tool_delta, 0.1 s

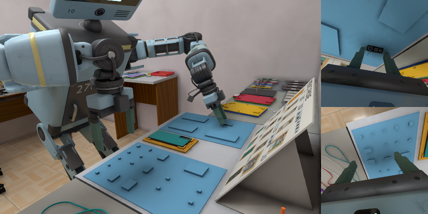R -127 233 492, 0 100 0, 58 0 82, 100. L 240 321 798, 40 90 -16, 39 0 92, 50. Base. Camera 1098, -2 31 95, 100 5 0

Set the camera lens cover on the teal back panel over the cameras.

R500500500 L501499506500501500500 B500500500
